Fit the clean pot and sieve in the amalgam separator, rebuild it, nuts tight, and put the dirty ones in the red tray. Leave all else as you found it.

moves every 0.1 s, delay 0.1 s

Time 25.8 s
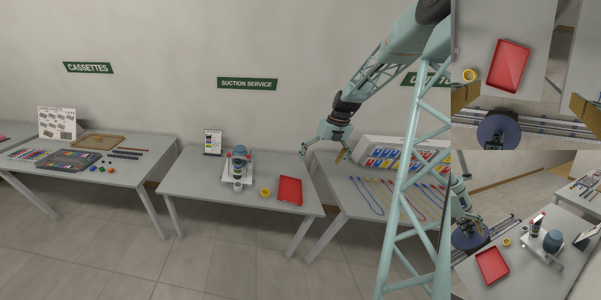C535 R631636412500600500599500483176e594479326

hold
R499493500
R498482501500501500500
R488474504500502500500
R473473510500503500500
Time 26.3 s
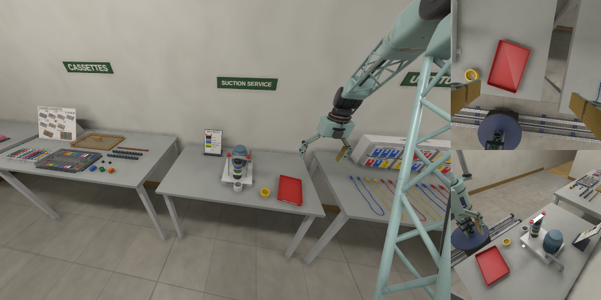C535 R630631413500600500598500482176e593478325

R459478516500504500500
R450484518499505500489
R446493520499506500500
R444498521500507501478
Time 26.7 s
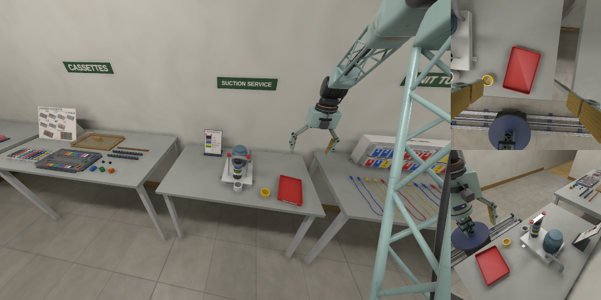C535 R613623419501600500597499476165e583474324

R444500520500507501500
R445501520500507501469
R444501521500507501500
R445501520501507502474
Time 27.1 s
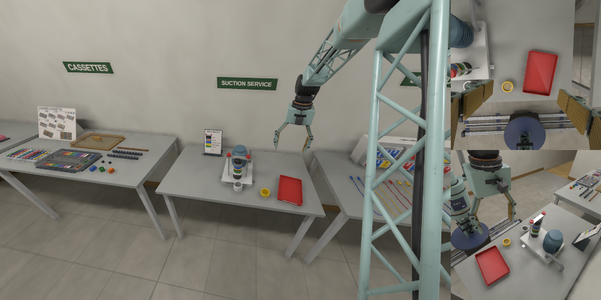C535 R589622428502600499594498465130e572476329

R445501520501507502500
R445502520501507502500
R444503521501507502500
R445503520501507501500
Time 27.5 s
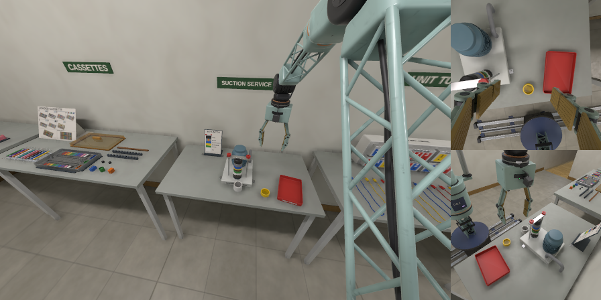C535 R566623436501600499590499455111e560479334

R446503520501506501500
R447504519501505502500
R457505517501504502500
R469505512
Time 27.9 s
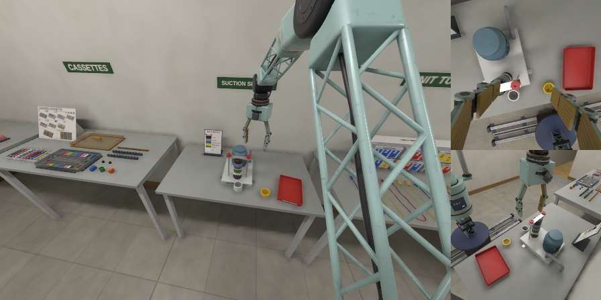C535 R543624445501600499585499448111e548484340

R483504506
R494502503
hold
hold
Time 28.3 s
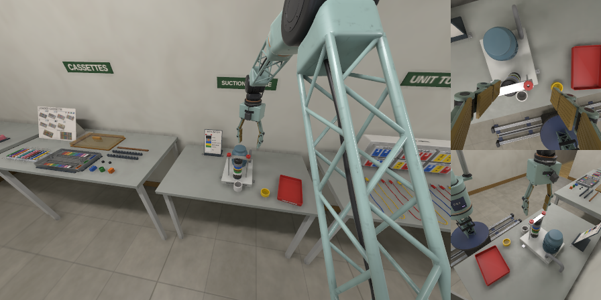C535 R537625447501600500585499447111e544487343

R501502499500501501460
R501510495500500500460
R501519492500500500460
R501527492500500500460
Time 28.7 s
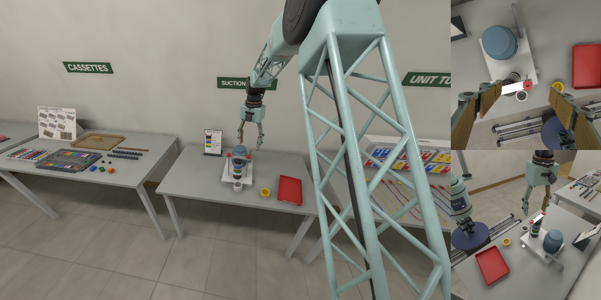C535 R537628446500600500585500447096e544486343

R501530494500500500460
R501531497500500500473
R500530499
R500526500
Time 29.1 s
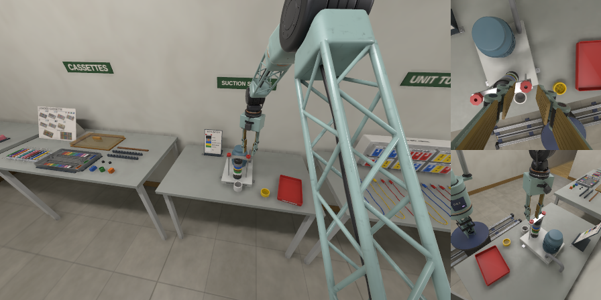C535 R537641444500600500584500446048e544489346

R500519500
R500509500
hold
hold
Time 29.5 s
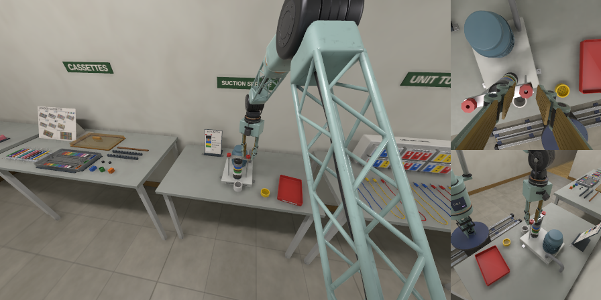C535 R537648444500600500584500446048e544493349

R500500500500500500468
hold
R500500500
hold
